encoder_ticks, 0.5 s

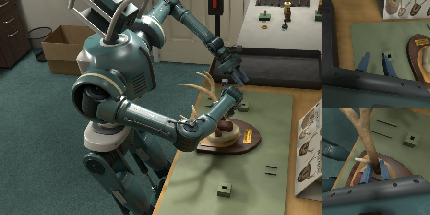R joints 71 3 -90 77 -80 63 -60, 375 158 97, -32 49 -81, 81 58 4, 21. L joints 38 94 -68 117 -114 18 15, 434 388 112, 65 -25 -72, -36 -93 0, 36. Torso joints 426. Base. Camera 629 -1127 1118, -30 75 -60, 95 30 -10
2851,2083,1029,2922,1143,2765,1362,21,2477,3113,1275,3374,757,2256,2215,36,426,0,0,2048

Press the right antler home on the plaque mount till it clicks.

2851,2083,1029,2922,1143,2765,1362,60,2477,3113,1275,3373,756,2256,2216,36,426,0,0,2048
